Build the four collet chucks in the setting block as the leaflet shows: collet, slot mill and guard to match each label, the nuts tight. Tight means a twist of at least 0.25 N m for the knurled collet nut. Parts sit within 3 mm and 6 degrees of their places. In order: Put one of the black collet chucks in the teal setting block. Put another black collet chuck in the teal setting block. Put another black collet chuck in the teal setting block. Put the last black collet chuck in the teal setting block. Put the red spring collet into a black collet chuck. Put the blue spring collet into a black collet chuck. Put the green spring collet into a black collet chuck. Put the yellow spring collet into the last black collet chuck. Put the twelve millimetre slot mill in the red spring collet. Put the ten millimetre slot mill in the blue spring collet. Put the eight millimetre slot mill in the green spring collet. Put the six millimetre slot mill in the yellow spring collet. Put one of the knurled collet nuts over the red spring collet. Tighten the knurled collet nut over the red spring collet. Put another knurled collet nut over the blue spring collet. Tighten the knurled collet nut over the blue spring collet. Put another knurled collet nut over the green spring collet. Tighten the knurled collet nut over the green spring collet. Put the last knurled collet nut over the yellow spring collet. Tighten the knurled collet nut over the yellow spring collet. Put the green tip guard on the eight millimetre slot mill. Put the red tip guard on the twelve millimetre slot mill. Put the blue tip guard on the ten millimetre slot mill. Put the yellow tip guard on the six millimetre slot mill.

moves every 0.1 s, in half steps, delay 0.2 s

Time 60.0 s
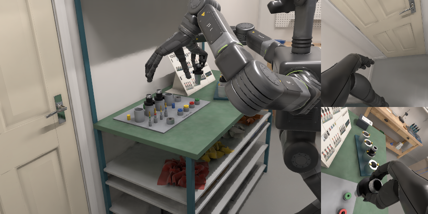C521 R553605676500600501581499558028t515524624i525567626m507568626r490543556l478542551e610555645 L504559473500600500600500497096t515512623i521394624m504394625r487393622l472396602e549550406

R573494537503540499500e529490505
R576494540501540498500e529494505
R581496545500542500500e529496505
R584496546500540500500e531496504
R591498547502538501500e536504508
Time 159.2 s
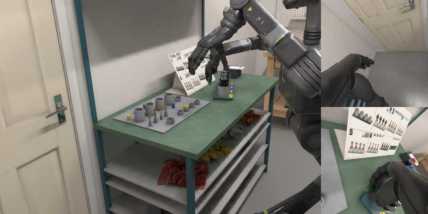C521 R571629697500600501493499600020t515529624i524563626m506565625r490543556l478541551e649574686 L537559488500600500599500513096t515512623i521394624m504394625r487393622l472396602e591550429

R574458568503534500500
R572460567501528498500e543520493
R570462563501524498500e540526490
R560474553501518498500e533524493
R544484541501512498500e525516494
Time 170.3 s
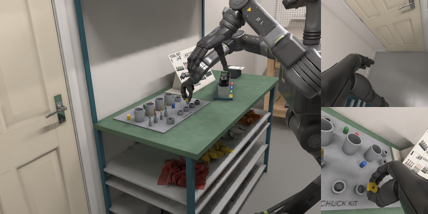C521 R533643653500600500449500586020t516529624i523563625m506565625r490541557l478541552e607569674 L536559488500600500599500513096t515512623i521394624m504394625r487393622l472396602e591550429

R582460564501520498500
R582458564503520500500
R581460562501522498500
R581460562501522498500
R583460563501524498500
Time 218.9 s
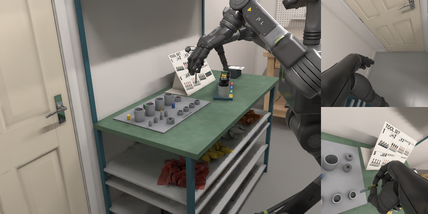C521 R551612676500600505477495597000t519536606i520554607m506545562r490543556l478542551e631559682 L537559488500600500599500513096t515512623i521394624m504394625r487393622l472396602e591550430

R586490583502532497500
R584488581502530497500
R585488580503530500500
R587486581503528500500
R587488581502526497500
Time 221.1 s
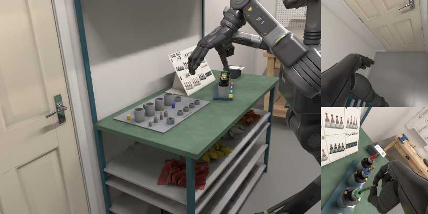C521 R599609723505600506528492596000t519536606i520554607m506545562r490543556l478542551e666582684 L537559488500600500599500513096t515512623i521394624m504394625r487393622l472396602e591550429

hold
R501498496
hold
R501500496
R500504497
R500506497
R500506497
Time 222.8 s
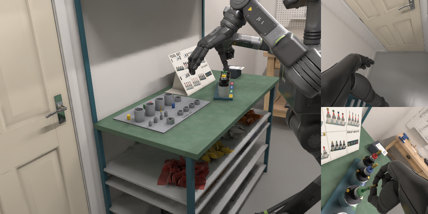C521 R599615722505600506528492596000t519536606i520554607m506545562r490543556l478542551e667583684 L537559488500600500599500513096t515512623i521394624m504394625r487393622l472396602e591550429

R498516499
R498506499
hold
hold
Rt500503499i500496498
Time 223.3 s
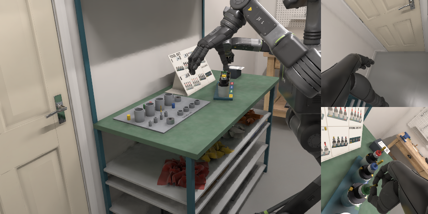C521 R599621723505600506528492596000t519536606i520554607m506545562r490543556l478542551e668583684 L537559488500600500599500513096t515512623i521394624m504394625r487393622l472396602e591550429

Rt500501500i500499500
Rt500499500i500501500
Rt500499500
Rt500498500i500502500
Rt500497501i500503500
Rt500494500i499508500m500499502r500499501l500499501
Rt499493500i498510500m500499506r500500503
Rt499496500r500498506l500499504
Rm500500506r500499503
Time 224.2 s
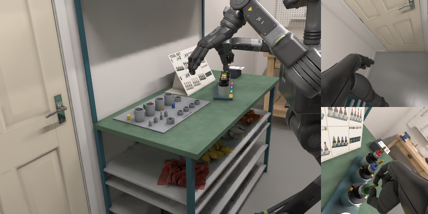C521 R599621723505600506528493596006t518531606i519559608m506545563r490543556l478541551e668583684 L537559488500600500599500513096t515512623i521394624m504394625r487393622l472396602e591550429

R500494497m500500506r500497504l501499506
R498478496500498500500r500498504
R490462490500496500500m500500503l501499504
R466464469499492502500
R438476443499488502500r500501501
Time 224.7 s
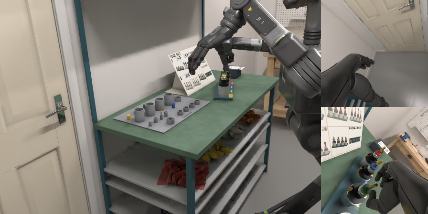C521 R599619722505600506527493596013t518527606i517567608m506544573r490540563l478540557e668583684 L537559488500600500599500513096t515512623i521394624m504394625r487393622l472396602e591550429

R420496427500484500500m500500501r500501501
R415508420500480500500
R415516420497478500500
R415516420497476500500
R416516422497474500500
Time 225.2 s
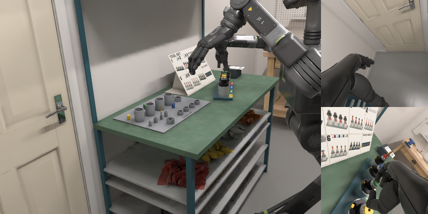C521 R583616707503600507515493599013t518527606i517567608m506544574r490540566l479539559e654574686 L537559488500600500599500513096t515512623i521394624m504394625r487393622l472396602e591550429

R415516420497474500500
R416516422497472500500e424466490
R416516422498472503500e427466487
R416516421498470503500
R416516422497470500500
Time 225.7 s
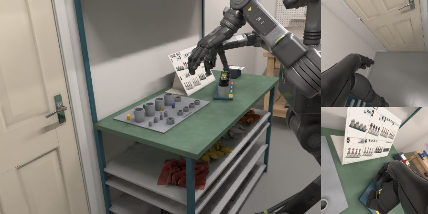C521 R564620690503600505495495600013t518527606i517567608m506544574r490540566l479539559e639567685 L537559488500600500599500513096t515512623i521394624m504394625r487393622l472396602e591550430

R416516422497470500500
R415514423497470500500
R416516421496470502500
R416516422496470502500
R418516423499470502500e424494458
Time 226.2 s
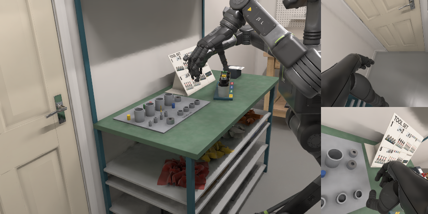C521 R542625670501600504469497595013t518527606i517567608m506544574r490540566l479539559e619562679 L537559488500600500599500513096t515512623i521394624m504394625r487393622l472396602e591550429

R418514423499472502500e426490452
R418516423499474502500e429496448
R418516423497474500500
R415514423497476500500
R417516424497478500500
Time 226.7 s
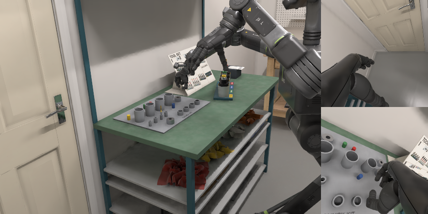C521 R521630650500600502447498585013t518527606i517567608m506544574r490540566l479539559e600560668 L536559488500600500599500513096t515512623i521394624m504394625r487393622l472396602e591550430

R420518424499480502500
R423516426499482502500
R434518438499488502500
R449518454499492502500
R472516474
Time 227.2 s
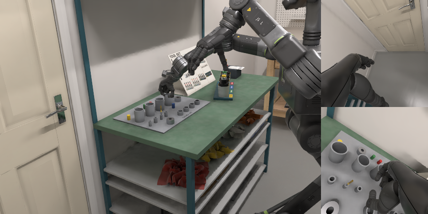C521 R500634631501600500432500573013t518527606i517567608m506544574r490540566l479539559e583565651 L536559488500600500599500513096t515512623i521394624m504394625r487393622l472396602e591550430

R490514490
hold
hold
hold
hold
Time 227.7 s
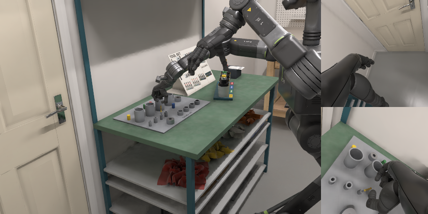C521 R493639624500600500429500571013t518527606i517567608m506544574r490540566l479539559e578568643 L536559488500600500599500513096t515512623i521394624m504394625r487393622l472396602e591550430

hold
R502498501
R502504501
R503514502
R503526502
R503532502
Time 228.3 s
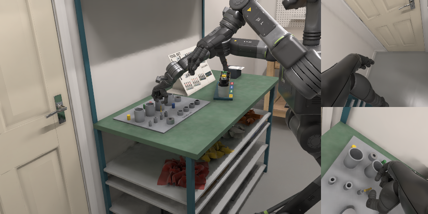C521 R492639624500600500429500571013t518527606i517567608m506544574r490540566l479539559e578569643 L536559488500600500599500513096t515512623i521394624m504394625r487393622l472396602e591550430

R502530501
R502524501
R502512501
hold
hold
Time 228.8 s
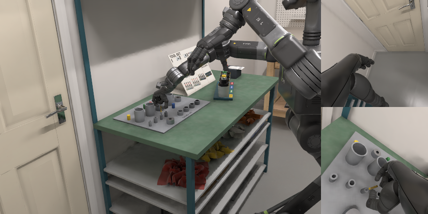C521 R493647624500600500429500571013t518527606i517567608m506544574r490540566l479539559e577573642 L536559488500600500599500513096t515512623i521394624m504394625r487393622l472396602e591550430

hold
hold
R505498504
R506498505
hold
R503498502
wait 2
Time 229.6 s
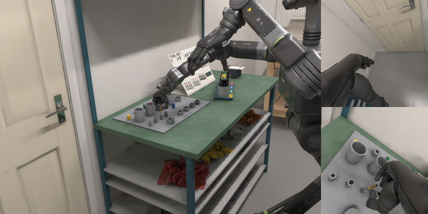C521 R493647625500600500429500571013t518527606i517567608m506544574r490540566l479539559e577573643 L536559488500600500599500513096t515512623i521394624m504394625r487393622l472396602e591550430

R501498498
hold
R501498498
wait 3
Rt500505500i501495500
hold
Ri500495500
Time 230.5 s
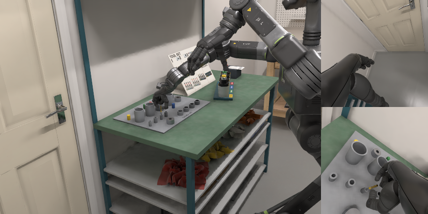C521 R493647624500600500429500571013t518527606i517567608m506544574r490540566l479539559e577573643 L536559488500600500599500513096t515512623i521394624m504394625r487393622l472396602e591550430

Rt500502500i500495500
Ri500495500
Rt500502500i501495500
Rt500503500i501495500
Rt500503500i501495500
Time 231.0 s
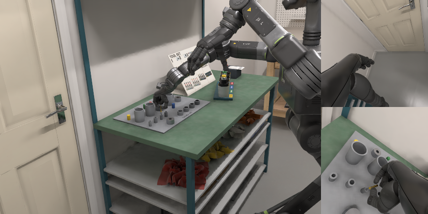C521 R493647624500600500429500571004t518533606i518559608m506544574r490540566l479539559e577573643 L536559488500600500599500513096t515512623i521394624m504394625r487393622l472396602e591550430

Rt500503500i500495500
Rt500503500
Rt500500499i500499499
Rt501502498i501497497m500500498r500500498l500500498
R502494501i501496497m500500497r500500497
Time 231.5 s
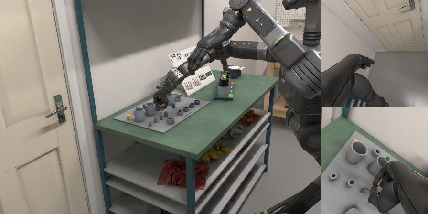C521 R493647624500600500429500571000t517536607i519553609m506544574r490540566l479539559e577573643 L536559488500600500599500513096t515512623i521394624m504394625r487393622l472396602e591550430

R502484501t500504498i501495498m500500497l501500497
R503468500m500500497r500500497
R503450500t499503499i500497499m500500497r500500497l501501498
R503448500t500502499m500500497l500501498
R502460501m500500497r499501498
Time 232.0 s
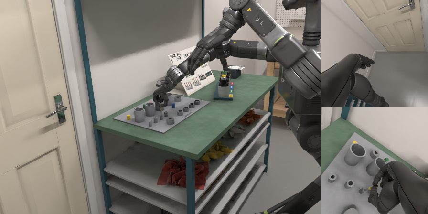C521 R493643624500600500429500571000t518535606i519553608m506544570r490540562l479539556e577571643 L536559488500600500599500513096t515512623i521394624m504394625r487393622l472396602e591550430

R502480501m500500499
R502492501r500501500
hold
hold
hold
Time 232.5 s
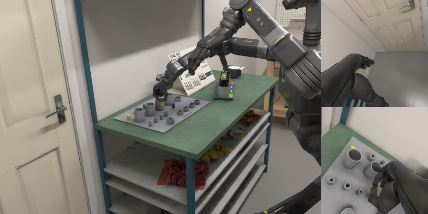C521 R493637624500600500429500571000t517535606i519552608m506544568r490541560l479540554e578568644 L536559488500600500599500513096t515512623i521394624m504394625r487393622l472396602e591550430

R518492513500502500500
R537486528502504501500
R561480546502508501500
R578476559502510501500t500503499
R588472569500514500500i501497498m500500499
R594472571500518500500t501504499i501496498r499501499l500500499
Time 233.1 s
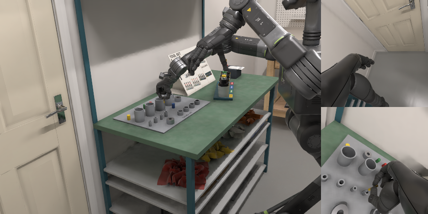C521 R499635629500600501431499573000t517535606i519552608m506544568r490541560l479540555e583565650 L536559488500600500599500513096t515512623i521394624m504394625r487393622l472396602e591550430

R594472571503520500500i501496497m500500498r499501498l500501499
R592470570503520500500t501505498i501495497l500501498e572482557
R594470569503522500500m500501498r500501498e576482552
R594470569503524500500m500501498r500501498l500501498
R594470571503524500500m500501498r500501498
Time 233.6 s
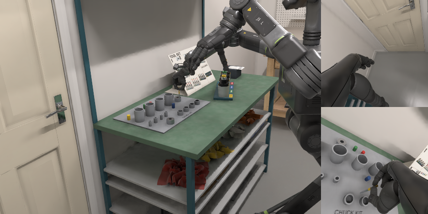C521 R521628646499600502443497582000t518536606i519552608m506544566r490542559l478541553e600560668 L536559488500600500599500513096t515512623i521394624m504394625r487393622l472396602e591550430

R592470570503524500500m500500498
R592470570504524498500
R594470571504526498500
R594470571504524498500
R592472570504524498500
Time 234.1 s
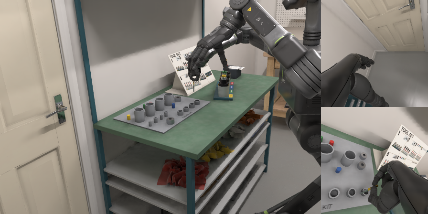C521 R546620666499600505462495592000t518536606i520552608m506545563r490543556l478542551e626561681 L537559488500600500599500513096t515512623i521394624m504394625r487393622l472396602e591550430

R592470570504524498500
R592470570503522500500
R591470569503520500500
R591472569502520497500
R591472569502518497500
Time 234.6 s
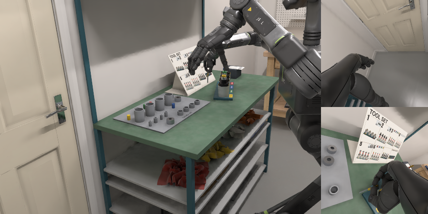C521 R570613683500600508481492598000t518536606i520552608m506545563r490543556l478542551e649571686 L537559488500600500599500513096t515512623i521394624m504394625r487393622l472396602e591550430

R586474565501514498500
R573482556503510500500
R557490544503508500500
R533502525
R513508510501502498500
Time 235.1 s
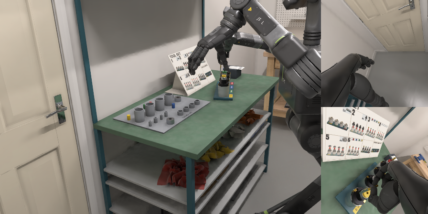C521 R589608698501600509493492599000t518536606i520552608m506545563r490543556l478542551e665582684 L537559488500600500599500513096t515512623i521394624m504394625r487393622l472396602e591550430

R500508500
hold
hold
hold
hold
